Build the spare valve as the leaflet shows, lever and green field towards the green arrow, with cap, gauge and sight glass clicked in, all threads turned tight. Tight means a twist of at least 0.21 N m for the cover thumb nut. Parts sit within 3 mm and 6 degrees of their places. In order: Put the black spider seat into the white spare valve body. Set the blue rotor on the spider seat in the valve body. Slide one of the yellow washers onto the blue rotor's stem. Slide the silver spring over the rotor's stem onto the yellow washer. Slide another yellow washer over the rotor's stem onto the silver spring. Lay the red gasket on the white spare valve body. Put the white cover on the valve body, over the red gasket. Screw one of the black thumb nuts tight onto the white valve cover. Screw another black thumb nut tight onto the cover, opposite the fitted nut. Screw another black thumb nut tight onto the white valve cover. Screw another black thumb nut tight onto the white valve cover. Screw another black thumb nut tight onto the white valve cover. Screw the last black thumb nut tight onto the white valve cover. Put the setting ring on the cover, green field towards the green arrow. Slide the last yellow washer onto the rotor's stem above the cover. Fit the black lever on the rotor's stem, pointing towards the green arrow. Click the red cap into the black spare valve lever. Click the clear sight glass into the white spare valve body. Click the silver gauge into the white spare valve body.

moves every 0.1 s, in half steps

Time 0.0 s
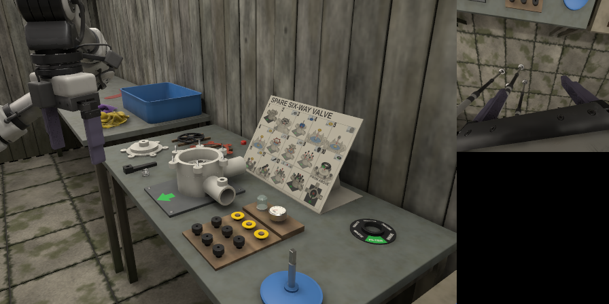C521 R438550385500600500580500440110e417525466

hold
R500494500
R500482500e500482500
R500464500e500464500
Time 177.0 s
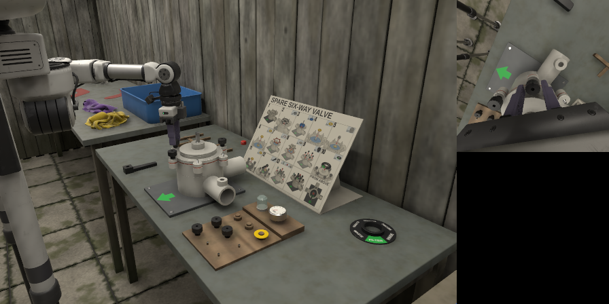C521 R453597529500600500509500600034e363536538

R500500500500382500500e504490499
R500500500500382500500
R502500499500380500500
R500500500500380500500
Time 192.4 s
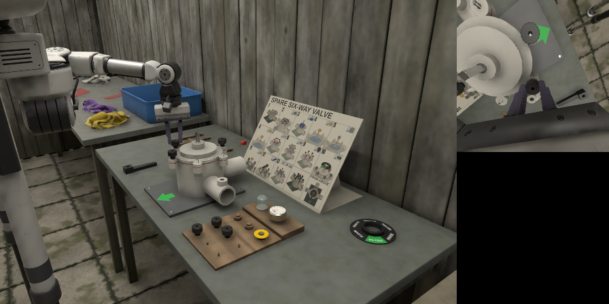C521 R453597529500600500403500476025e363529537

R500496500499620498500
R500496500499620498500
R500496500499618498500
R500496500501618498500
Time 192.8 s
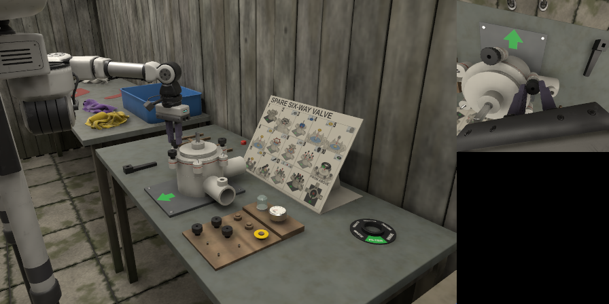C521 R453597529500600500424500565025e363533538

R500496500501618498500
R500496500499620498500
R500496500499620498500
R500496500499620498500
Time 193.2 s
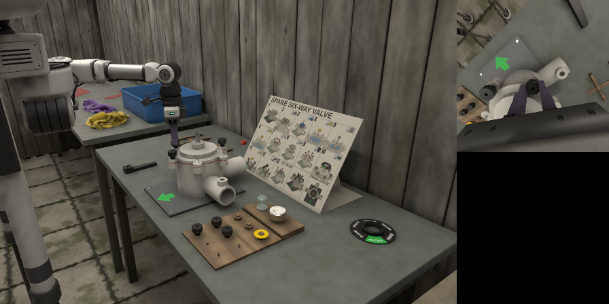C521 R453597529500600500497500600025e363536538

R500496500499618498500
R500496500499618498500
R500496500500618500500e499520502
R500496500500620500500
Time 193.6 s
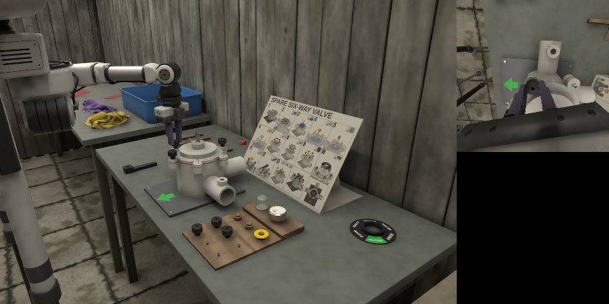C521 R453597529500600500572500570025e363540539

R500496500500620500500
R500496500500620500500
R500496500500618500500
R500496500500618500500
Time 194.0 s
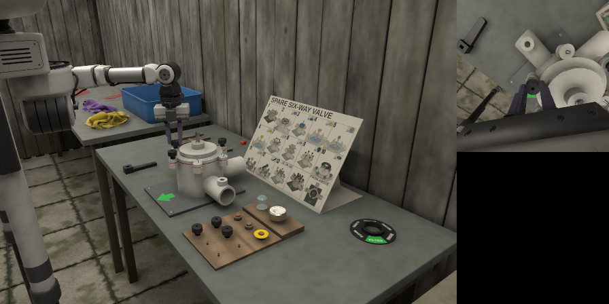C521 R453597529500600500600500504025e363542539

R500496500500620500500
R500496500500620500500
R500496500500620500500
R500496500499618498510
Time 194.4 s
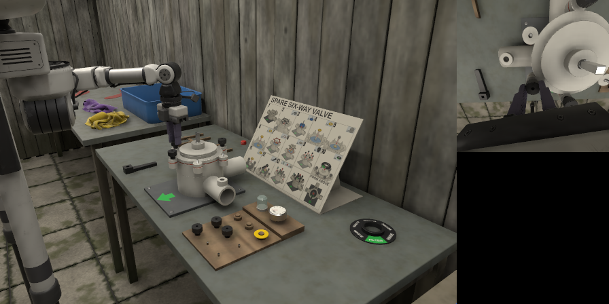C521 R453597529500600500562500421025e363544539

R500496500499618498509
R500496500502604499500e498510501
R500498500500528500500
R500500500500442500500
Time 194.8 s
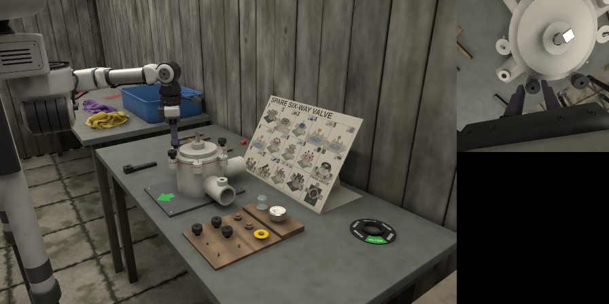C521 R453597529500600500517500401034e363545539

R500500500500392500500
R499500498500380500500e496492499
R499500498500380500500
R500500500498380501500
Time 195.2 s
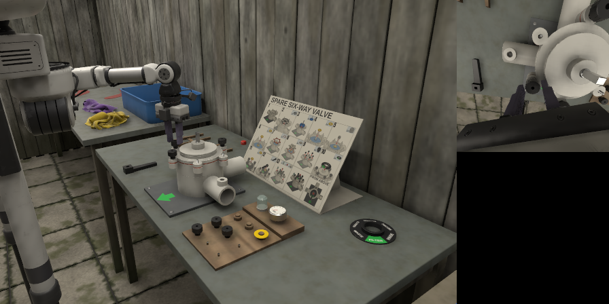C521 R453597529500600500582500443034e363543539

R500500500498382501500e500494500
R500500500500382500500
R500500500500382500500
R500500500500380500500
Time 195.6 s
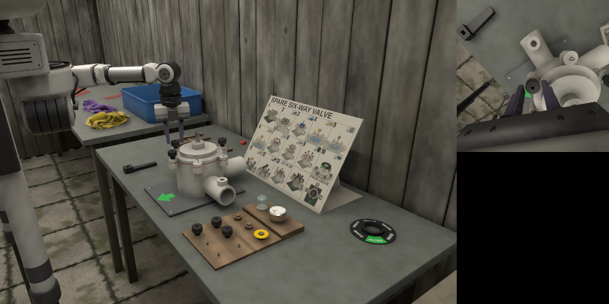C521 R453597529500600500595500532034e363541539

R498500501500380500500
R500500500500382500500e496492499
R500500500500382500500
R500500500500380500500
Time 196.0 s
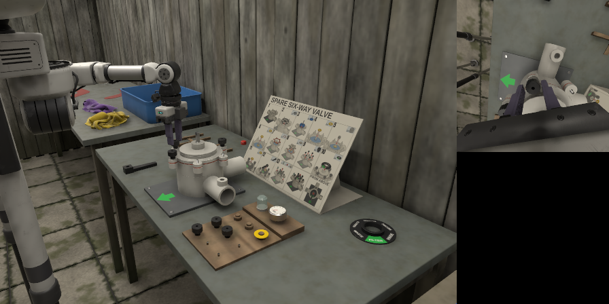C521 R452597529500600500540500592034e363539539

R500500500500380500500
R500500500500382500500
R500500500498382501500e498490499
R500500500498382501500
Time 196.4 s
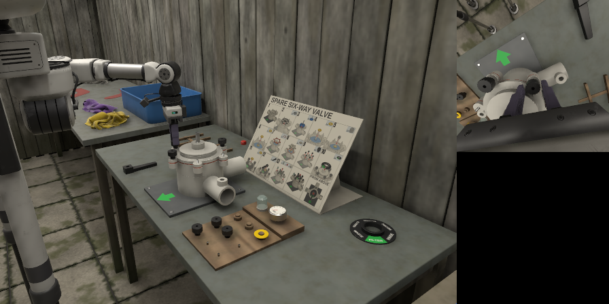C521 R452597529500600499459501591034e363536538

R500500500500380500500
R500498500500380500500
R500498500500382500500e501486498
R500500500500382500500
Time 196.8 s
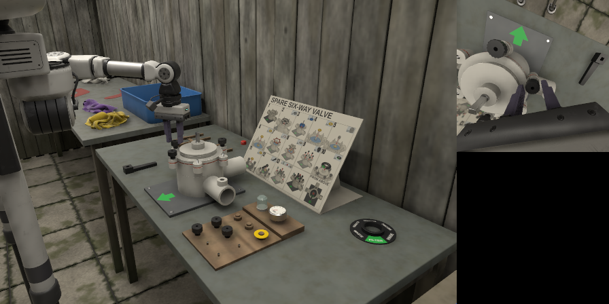C521 R452597529500600500405500530034e363532538

R500502500500382500500
R500500500500380500500
R500500500500380500500
R500500500500380500482
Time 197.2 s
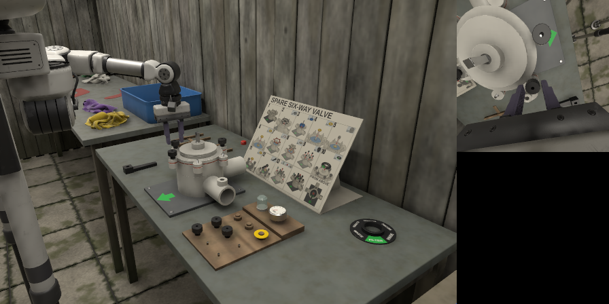C521 R452597529501600500409501459034e363528537

R500500500498382501500e503482497
R500500500498390501500
R500500500500428500500
R500500500500470500500
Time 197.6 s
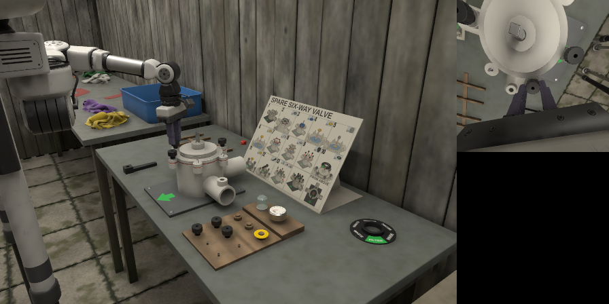C521 R453597529501600500460500408027e363524536

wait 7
R500502500
hold
hold
R500502500500546500500
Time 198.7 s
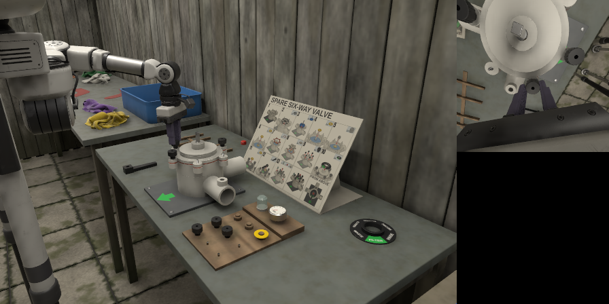C521 R453597529501600500459500409027e363524536

R500502500500592500500
R500502500500616500500
R500502500500620500500e495528506
R500502500502620499500
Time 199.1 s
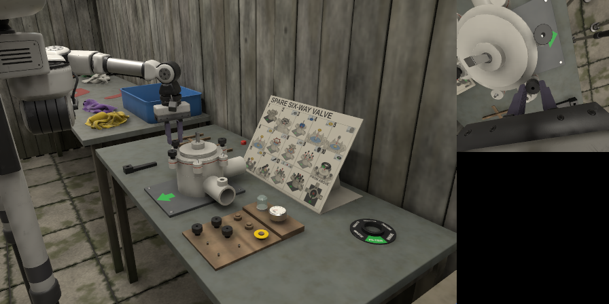C521 R453597529500600499410500457027e363528537

R500502500502620499500
R500502500502620499500
R500502500500620500500
R500502500500618500500
